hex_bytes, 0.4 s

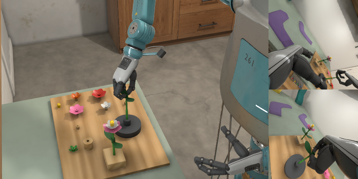R -40 768 943, 0 100 -7, -65 -5 -76, 1, tips 17 34 106, 18 57 108, 7 44 67. L 205 744 699, -68 -2 73, 68 -40 62, 96, tips 15 12 123, 21 -106 124, 4 -106 125. Camera 924, -1 62 79, 100 1 0

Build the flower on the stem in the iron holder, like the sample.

8007F8859800800800FFF800800800800800800800800800800800800800800800000800800800800800800800800800
